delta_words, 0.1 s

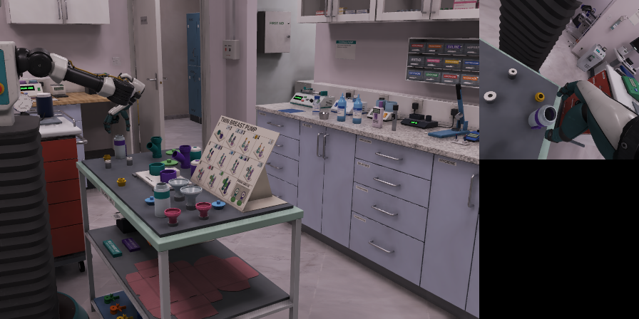R -588 459 2287, 2 100 -1, -91 1 -42, 76, tips 15 1 124, 24 92 125, 6 92 125, -10 40 66, -22 39 60. Base. Camera 613, 0 26 97, 100 0 0

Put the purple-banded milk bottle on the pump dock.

R right 1 down 6 near 1 ccw 2 tipleft 1 close 1t500500501i500500501m500500500l500500500 B500500500
